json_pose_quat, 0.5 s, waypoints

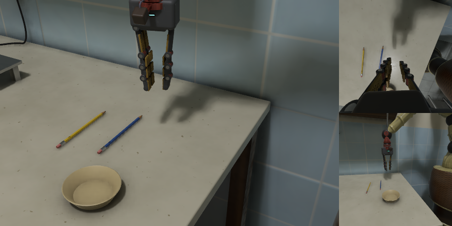R 520 344 137, 0 -1 -100, -50 -87 1, 26. Camera -210 516 515, 82 -22 -53, -27 -96 -1
{"arm": {"position": [0.520, 0.344, 0.137], "rotation": [0.005, 0.966, -0.257, -0.001], "gripper": 0.026}}

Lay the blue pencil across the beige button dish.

{"arm": {"position": [0.528, 0.431, 0.050], "rotation": [0.002, 0.924, -0.382, -0.001], "gripper": 0.025}}
